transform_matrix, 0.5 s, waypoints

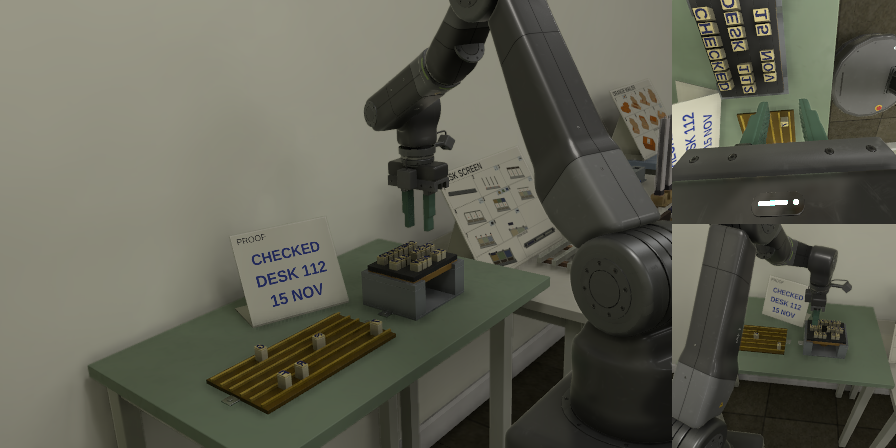R 569 -254 198, 0 0 -100, -100 0 0, 35. Base. Camera -202 784 609, 66 -69 -30, -73 -68 -6
matrix: -0.001 -1.000 0.002 0.569 -1.000 0.001 -0.001 -0.254 0.001 -0.002 -1.000 0.198; gripper: 0.035
base: 0.000 0.000 0.000

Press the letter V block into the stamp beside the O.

matrix: -0.001 -1.000 -0.001 0.560 -1.000 0.001 0.000 -0.249 0.000 0.001 -1.000 0.212
